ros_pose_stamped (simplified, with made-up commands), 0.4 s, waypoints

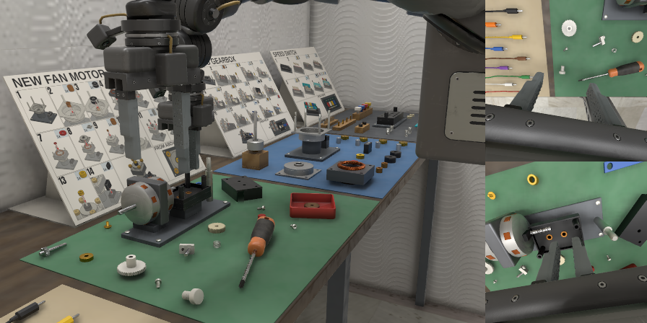R 551 8 101, 0 0 -100, -4 -100 0, 19. L 432 252 204, -1 0 -100, -27 -96 0, 66. Base. Camera 57 739 345, 45 -85 -26, -89 -46 -1
right_pose: {position: {x: 0.5512, y: 0.0081, z: 0.1007}, orientation: {x: 1.000, y: -0.020, z: 0.002, w: 0.002}}
right_gripper: {position: 0.0194}
left_pose: {position: {x: 0.4319, y: 0.2517, z: 0.2036}, orientation: {x: -0.991, y: 0.135, z: 0.004, w: 0.001}}
left_gripper: {position: 0.0656}
base: {forward: 0.0000, left: 0.0000, turn_left: 0.000}

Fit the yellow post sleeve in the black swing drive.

right_pose: {position: {x: 0.5406, y: -0.0681, z: 0.1319}, orientation: {x: 1.000, y: -0.020, z: 0.000, w: 0.003}}
left_pose: {position: {x: 0.5182, y: 0.1701, z: 0.1699}, orientation: {x: -0.995, y: 0.105, z: 0.001, w: 0.002}}
left_gripper: {position: 0.0254}
